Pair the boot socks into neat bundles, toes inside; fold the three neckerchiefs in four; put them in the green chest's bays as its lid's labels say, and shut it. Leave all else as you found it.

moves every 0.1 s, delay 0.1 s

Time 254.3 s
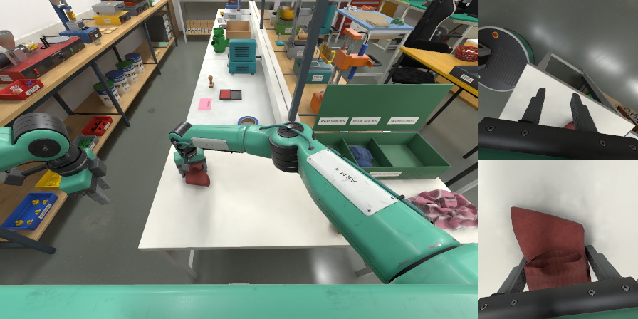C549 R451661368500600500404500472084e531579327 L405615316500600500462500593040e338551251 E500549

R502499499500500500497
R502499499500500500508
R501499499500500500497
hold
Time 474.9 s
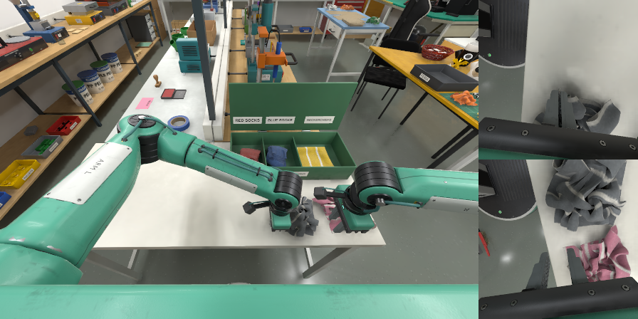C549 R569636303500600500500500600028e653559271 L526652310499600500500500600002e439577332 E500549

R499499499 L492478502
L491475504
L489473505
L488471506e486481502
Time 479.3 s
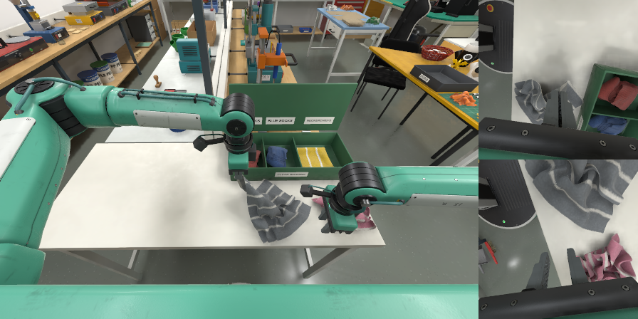C549 R559637303500600499511501599028e647561284 L495615330501600500500500600002e401554328 E500549

R480502499500506499500 L478509496
R479502499501507499500 L476511495
R478502499501507500500e482503525 L476512495
R477502498500506501500 L477512495
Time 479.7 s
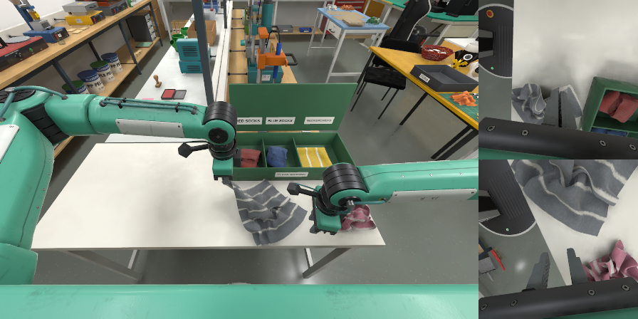C549 R551638303501600500521500598028e640563295 L486619329501600500500500600002e392557324 E500549

R478502499500506500500 L479512496
R479503499500507500500 L484511497
R480503499500507500500 L490509497e492501496
R483502499500506500500 L495506498
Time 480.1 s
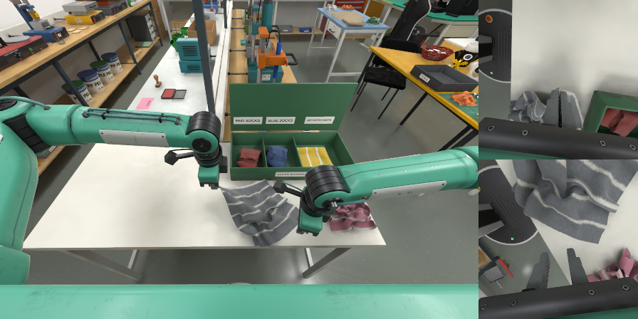C549 R542639303500600500531500595028e632566304 L478624327501600500500500600002e386559320 E500549

R487501499500506500500 L499503499
R490501499500507501500 L500502499
R494501499500506501500
R497500499500504500500 L500500499501500500500
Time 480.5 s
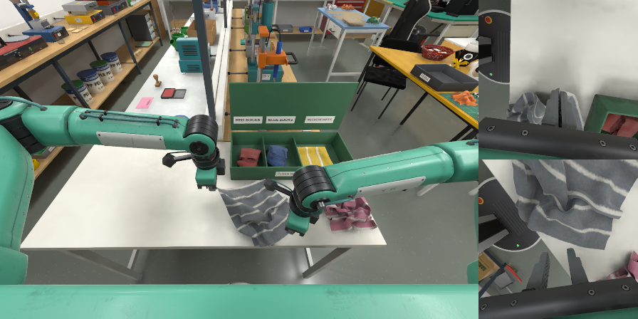C549 R537639302500600499540501592028e628567308 L478625327500600500500500600002e385558320 E500549

hold
hold
hold
R503500502500502500500
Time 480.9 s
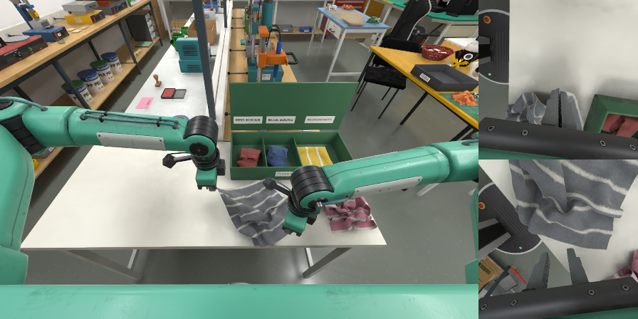C549 R536639303500600499542501591028e627567308 L478625327500600501500499600002e385558320 E500549

R506502506500504500500
R511504512500505501500e511496489
R515506516500505501500
R518508520499505501500
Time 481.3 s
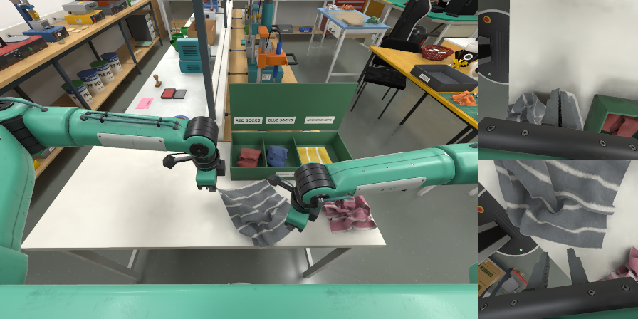C549 R541642308499600499548501588028e632567304 L478627327500600501500499600002e385559320 E500549

R520509521499505500500
R520509522500505500500
R518510520500505501500
R514510516500505501500
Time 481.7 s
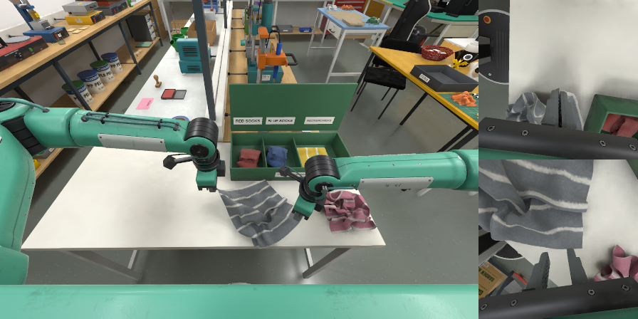C549 R549647317498600498555503584028e637568297 L478627327500600501500499600002e385559320 E500549

R511510513500504500500
R508512509500503500500
R504513505500501500500
R503514503
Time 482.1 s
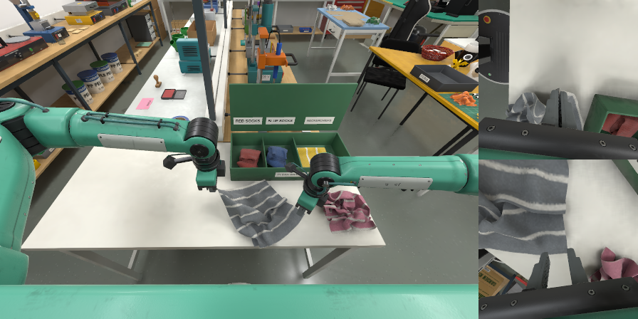C549 R553652321498600497558504581028e639569296 L478627327500600501500499600002e385559320 E500549

R503514502
R502512501
R501508500
R500503500
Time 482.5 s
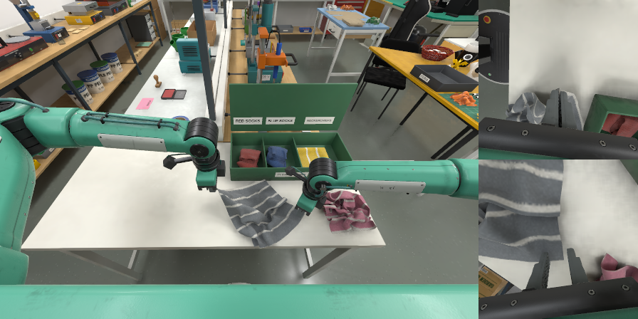C549 R554657322498600497558503581028e638572295 L477627327500600501500499600002e385559320 E500549

hold
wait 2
R500500499
R500501499
R499502499
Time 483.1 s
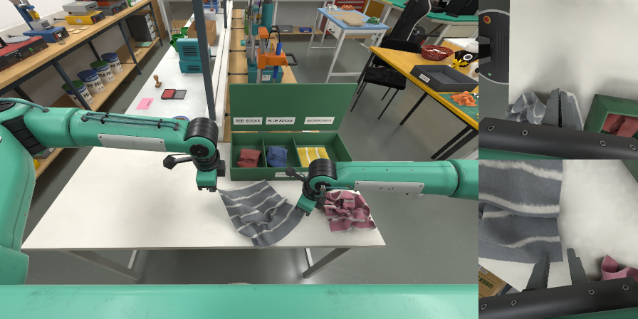C549 R554658323498600497558503581028e638572295 L478627327500600501500499600002e385559320 E500549

R499502499
R500502499
R500502499
R499502499
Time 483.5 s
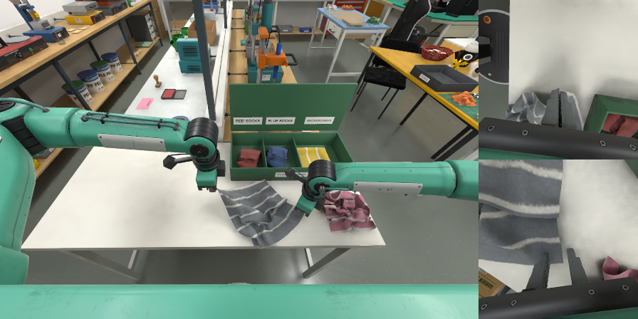C549 R554659323498600497558503581028e638573295 L478627327500600501500499600002e385559320 E500549

R499502499
hold
hold
hold
R500501499
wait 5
R499501498500500500497
hold
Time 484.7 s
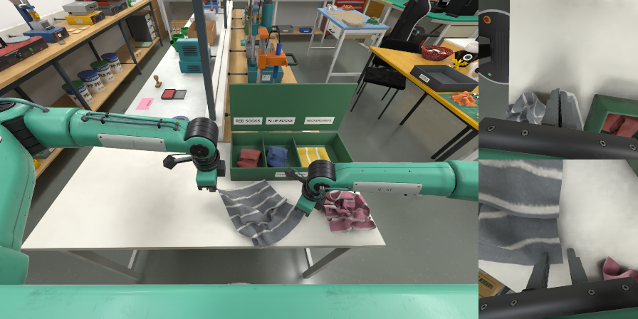C549 R554660323498600497558504581028e638573296 L478627327500600501500499600002e385559320 E500549

R498501497501500500493
hold
R499502497500500500496
R499502497
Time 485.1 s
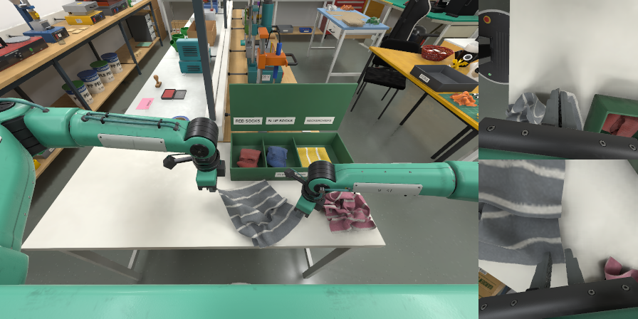C549 R554659322498600498558503581021e638573296 L478627327500600501500499600002e385559320 E500549

R499502497500500500495
R498501496
R498502496500500500496
R498502497
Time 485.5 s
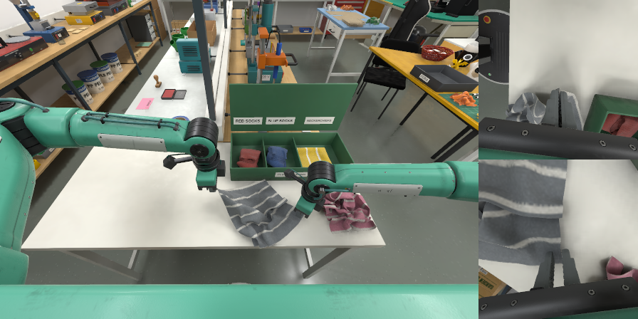C549 R553659322498600498558503581013e638573296 L478627327500600501500499600002e385559320 E500549

R498501497500500500497
R498501496
R499502496500500500497
R499502496
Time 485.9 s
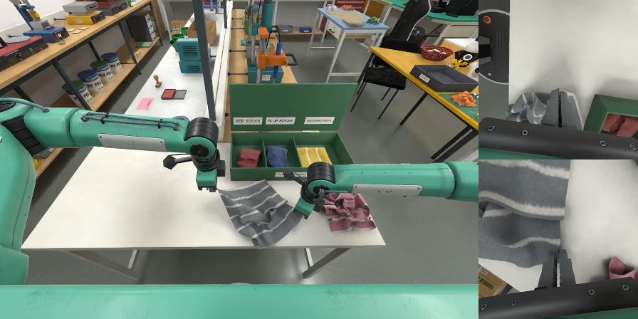C549 R553659321498600498558503581006e638574296 L478627327500600501500499600002e385559320 E500549

R499501497
hold
R499502498
hold
R499501498
hold
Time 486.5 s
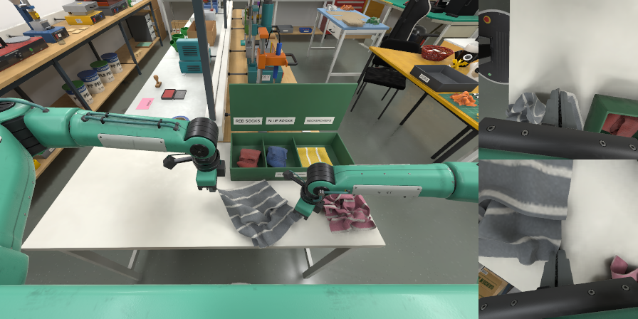C549 R552659320498600498558503581001e638574296 L478627327500600501500499600002e385559320 E500549

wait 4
R500498498500500499500 L497502498
R499494498501500499500 L495504498
R498489498501500499500 L492507498
R498485498501501499500 L489510497499500500500
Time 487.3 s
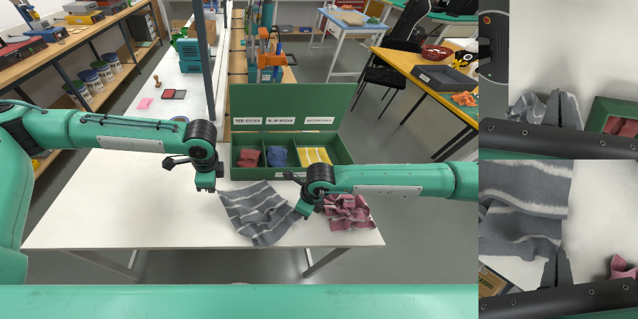C549 R552657320499600499558502581001e638573296 L476628327500600501500499600002e384560319 E500549

R498485498501501498500 L488512496
R497487498 L487511496
R495489497 L486511496
R494492496 L485510495
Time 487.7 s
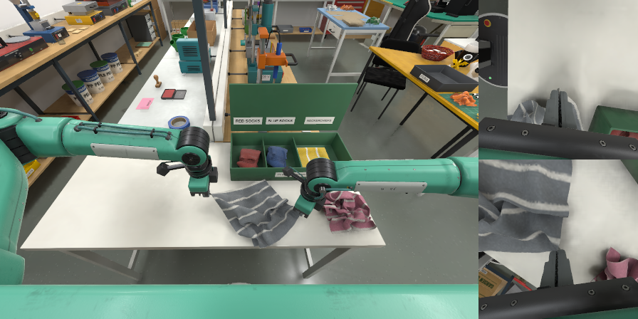C549 R551652319500600499559500581001e637571297 L471633326500600500500500600002e380562317 E500549

R493494496 L482511493
R491494495 L480511492
R490494494 L479512491
R490495494 L479512490
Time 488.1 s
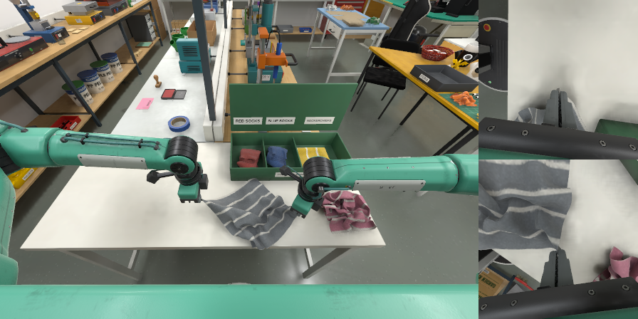C549 R548649318500600499559500581001e635571299 L462639323500600500500500600002e371565310 E500549

R490496495 L479511490
R489496495 L480510490
R490496495 L482509491
R492496495 L485507492
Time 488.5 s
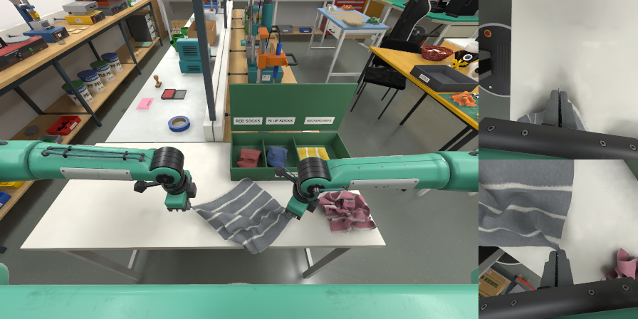C549 R543648316500600499559500581001e633572303 L454644319500600500500500600002e364567303 E500549

R495498496 L490505494
R497499498 L494503496
R499499499 L497501498
hold
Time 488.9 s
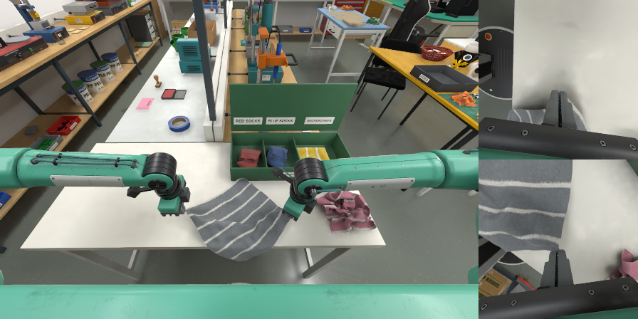C549 R542647315500600499559500581001e631572304 L450645317500600500500500600002e361568300 E500549

R500499499501500500500
hold
hold
hold
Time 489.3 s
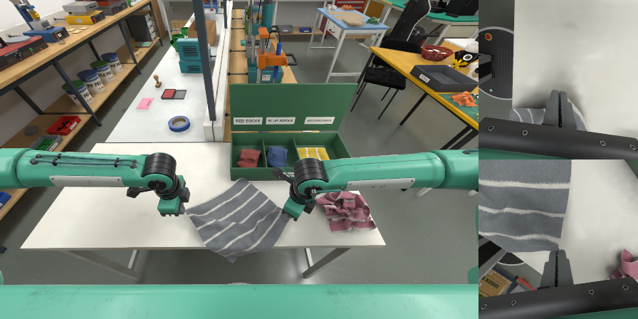C549 R542647315500600500559500581001e631572304 L450645317500600500500500600002e361568300 E500549

hold
hold
hold
hold
